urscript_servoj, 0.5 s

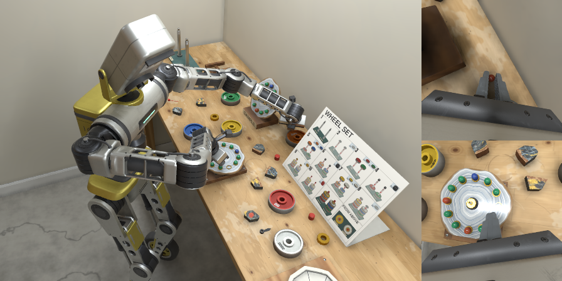R joints 94 -5 -112 106 -119 51 61, 313 163 75, 21 42 -88, 90 -45 0, 0. L joints 68 48 -85 48 -131 80 107, 507 573 19, -8 60 -80, 99 12 0, 14. Torso joints 462. Base. Camera 638 -797 1088, -27 70 -66, 93 38 2
servoj([1.6420, -0.0806, -1.9513, 1.8581, -2.0737, 0.8923, 1.0636]) # right
rq_move(255) # right
servoj([1.1896, 0.8348, -1.4895, 0.8400, -2.2778, 1.3941, 1.8642]) # left
rq_move(223) # left
set_torso([0.462])
set_base([0.000, 0.000, 0.0000])

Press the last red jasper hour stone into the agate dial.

servoj([1.6006, -0.0904, -1.9878, 1.8338, -2.1228, 0.8728, 1.0773]) # right
servoj([1.1785, 0.8182, -1.4904, 0.8084, -2.2766, 1.3749, 1.8599]) # left
rq_move(255) # left
set_torso([0.469])
set_base([0.000, 0.000, 0.0001])
